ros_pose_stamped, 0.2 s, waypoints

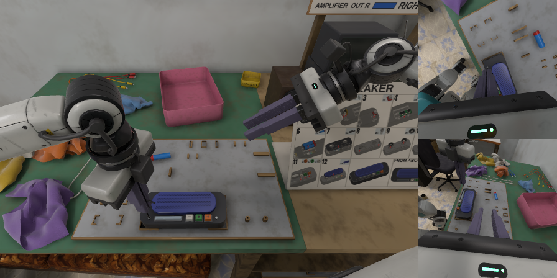R 440 -232 213, 31 71 -63, 93 -37 4, 26. L 388 37 118, 1 0 -100, 82 -57 0, 2. Base. Head -19 45. Camera 147 -27 525, 67 -23 -71, -33 -94 0
right_pose: {position: {x: 0.4396, y: -0.2316, z: 0.2132}, orientation: {x: -0.743, y: -0.513, z: -0.365, w: 0.227}}
right_gripper: {position: 0.0260}
left_pose: {position: {x: 0.3880, y: 0.0368, z: 0.1175}, orientation: {x: 0.885, y: 0.466, z: 0.003, w: 0.001}}
left_gripper: {position: 0.0022}
base: {forward: 0.0000, left: 0.0000, turn_left: 0.000}
head: {pan: -0.339, tilt: 0.786}

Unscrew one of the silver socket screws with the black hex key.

right_pose: {position: {x: 0.4392, y: -0.2317, z: 0.2134}, orientation: {x: -0.744, y: -0.511, z: -0.362, w: 0.230}}
left_pose: {position: {x: 0.3880, y: 0.0368, z: 0.1195}, orientation: {x: 0.899, y: 0.439, z: 0.000, w: -0.002}}
left_gripper: {position: 0.0000}
